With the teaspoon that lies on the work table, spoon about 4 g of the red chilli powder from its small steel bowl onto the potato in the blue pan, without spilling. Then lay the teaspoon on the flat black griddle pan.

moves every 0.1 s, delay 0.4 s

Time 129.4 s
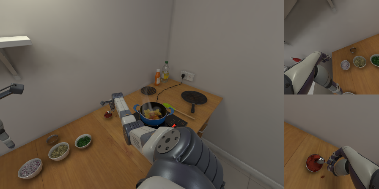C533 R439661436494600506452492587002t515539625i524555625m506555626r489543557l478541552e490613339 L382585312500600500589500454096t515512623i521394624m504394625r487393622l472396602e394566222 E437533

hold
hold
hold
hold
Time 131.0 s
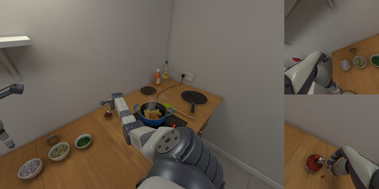C533 R439661436494600506452492587002t515539625i524555625m506555626r489543557l478541552e490613339 L382585312500600500589500454096t515512623i521394624m504394625r487393622l472396602e394566222 E437533

hold
hold
hold
hold
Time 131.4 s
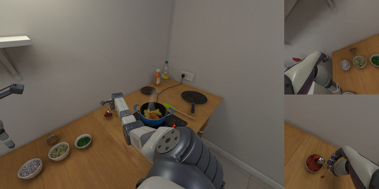C533 R439661436494600506452492587002t515539625i524555625m506555626r489543557l478541552e490613339 L382585312500600500589500454096t515512623i521394624m504394625r487393622l472396602e394566222 E437533

hold
hold
hold
hold
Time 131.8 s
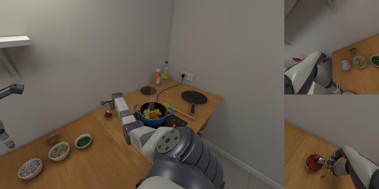C533 R439661436494600506452492587002t515539625i524555625m506555626r489543557l478541552e490613339 L382585312500600500589500454096t515512623i521394624m504394625r487393622l472396602e394566222 E437533

hold
hold
hold
hold
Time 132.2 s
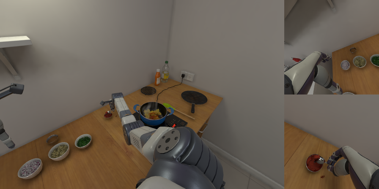C533 R439661436494600506452492587002t515539625i524555625m506555626r489543557l478541552e490613339 L382585312500600500589500454096t515512623i521394624m504394625r487393622l472396602e394566222 E437533

hold
hold
hold
hold
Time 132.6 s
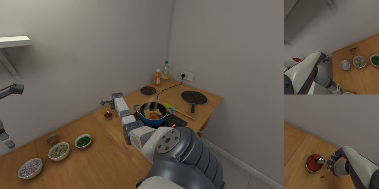C533 R439661436494600506452492587002t515539625i524555625m506555626r489543557l478541552e490613339 L382585312500600500589500454096t515512623i521394624m504394625r487393622l472396602e394566222 E437533

hold
hold
hold
hold
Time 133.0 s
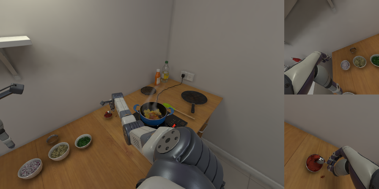C533 R439661436494600506452492587002t515539625i524555625m506555626r489543557l478541552e490613339 L382585312500600500589500454096t515512623i521394624m504394625r487393622l472396602e394566222 E437533

hold
hold
hold
hold
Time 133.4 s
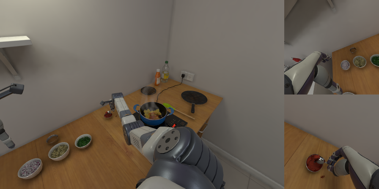C533 R439661436494600506452492587002t515539625i524555625m506555626r489543557l478541552e490613339 L382585312500600500589500454096t515512623i521394624m504394625r487393622l472396602e394566222 E437533

hold
R505490499
R510478499500500501500
R517468498
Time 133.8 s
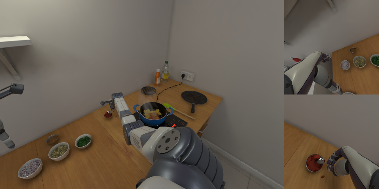C533 R439661436494600506452492587002t515539625i524555625m506555626r489543557l478541552e490613339 L382585312500600500589500454096t515512623i521394624m504394625r487393622l472396602e394566222 E437533

R524462496500500501500
R532463495501500500500
R539467494501500499500
R545472493501500497500
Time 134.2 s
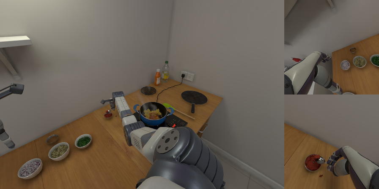C533 R442655435493600506452492587002t515539625i524555625m506555626r489543557l478541552e493615338 L382585312500600500589500454096t515512623i521394624m504394625r487393622l472396602e395566222 E437533

R548475492502500496500
R549477492502500496500
R549478492502500496500
R549478492502500496500
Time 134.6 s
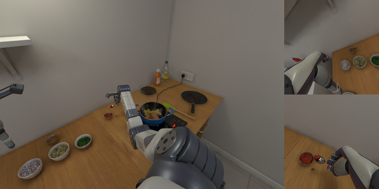C533 R456640433494600508452490587002t515539625i524555625m506555626r489543557l478541552e501620337 L382585312500600500589500454096t515512623i521394624m504394625r487393622l472396602e394566222 E437533

R550478492502500495500e524503500
R549480491502500494500
R549483491504500492500
R547486490505500489500
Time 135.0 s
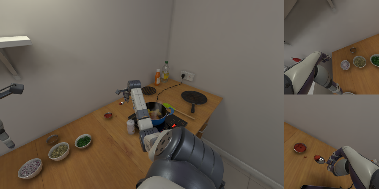C533 R476631429499599511452490587002t515539625i524555625m506555626r489543557l478541552e513624335 L382585312500600500589500454096t515512623i521394624m504394625r487393622l472396602e394566222 E437533

R546489489506500487500
R544492489508500486500
R542494489509500485500
R541496488509501484500
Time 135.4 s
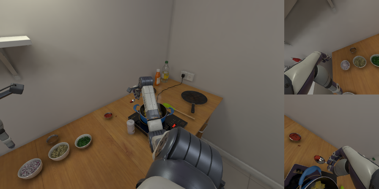C533 R497623426509598517451490587002t515539625i524555625m506555626r489543557l478541552e524625334 L382585312500600500589500454096t515512623i521394624m504394625r487393622l472396602e394566222 E437533

R539496488509501483500
R530497489509500484500
R521498490509500484500
R510498492509500484500
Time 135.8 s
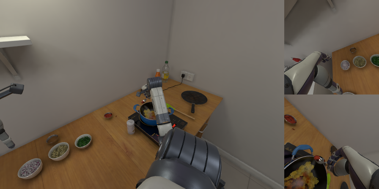C533 R516619421529592528449490585002t515539625i524555625m506555626r489543557l478541552e536628327 L382585312500600500589500454096t515512623i521394624m504394625r487393622l472396602e394566222 E437533

R501498493509500484500
R495499494509501484500
R492499494509501483500
R491499494509500483500
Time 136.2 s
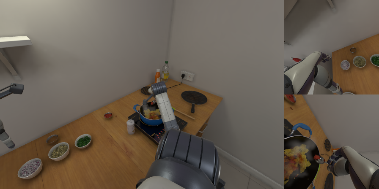C533 R528617417549578539447491584002t515539625i524555625m506555626r489543557l478541552e544631320 L382585312500600500589500454096t515512623i521394624m504394625r487393622l472396602e394566222 E437533

R490500494509500484500
R490502494509500484500
R489502494509500484500
R490503494509500484500
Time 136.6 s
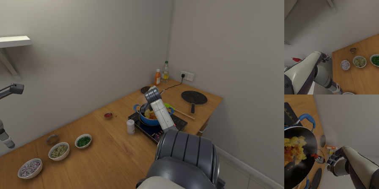C533 R527615415566558548446493584002t515539625i524555625m506555626r489543557l478541552e547632315 L382585312500600500589500454096t515512623i521394624m504394625r487393622l472396602e394566222 E437533

R491503495509500485500
R494502497505500490500
hold
R500500500
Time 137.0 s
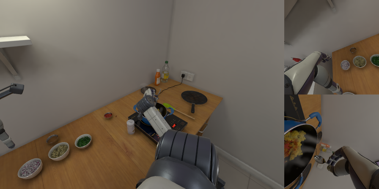C533 R523615412577534554444495583002t515539625i524555625m506555626r489543557l478541552e549633312 L382585312500600500589500454096t515512623i521394624m504394625r487393622l472396602e394566222 E437533

hold
hold
hold
hold
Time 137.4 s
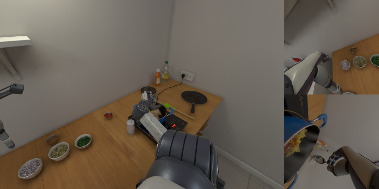C533 R521615411580522556444496583002t515539625i524555625m506555626r489543557l478541552e549633311 L382585312500600500589500454096t515512623i521394624m504394625r487393622l472396602e394566222 E437533

hold
hold
hold
hold
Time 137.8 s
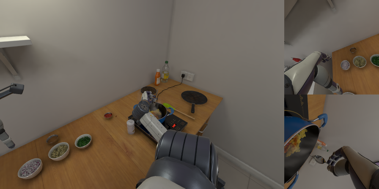C533 R521615411580522555444496583002t515539625i524555625m506555626r489543557l478541552e549633311 L382585312500600500589500454096t515512623i521394624m504394625r487393622l472396602e394566222 E437533

hold
hold
hold
hold
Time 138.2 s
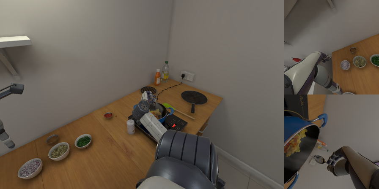C533 R521615411580522555444497583002t515539625i524555625m506555626r489543557l478541552e549633311 L382585312500600500589500454096t515512623i521394624m504394625r487393622l472396602e394566222 E437533

hold
hold
hold
hold
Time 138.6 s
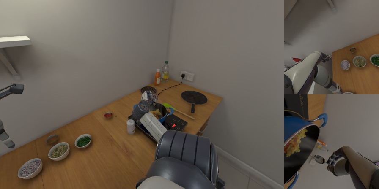C533 R521615411580522555444497583002t515539625i524555625m506555626r489543557l478541552e549633311 L382585312500600500589500454096t515512623i521394624m504394625r487393622l472396602e394566222 E437533

hold
hold
hold
hold
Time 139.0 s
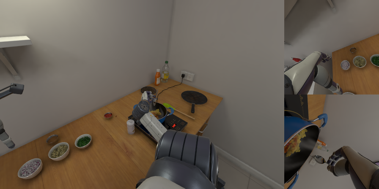C533 R521615411580522555444496583002t515539625i524555625m506555626r489543557l478541552e549633311 L382585312500600500589500454096t515512623i521394624m504394625r487393622l472396602e394566222 E437533

hold
hold
hold
hold
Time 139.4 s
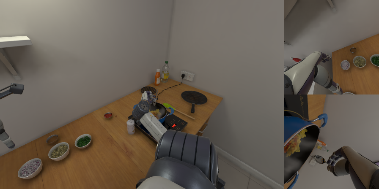C533 R521615411580522555444496583002t515539625i524555625m506555626r489543557l478541552e549633311 L382585312500600500589500454096t515512623i521394624m504394625r487393622l472396602e394566222 E437533

hold
hold
hold
hold
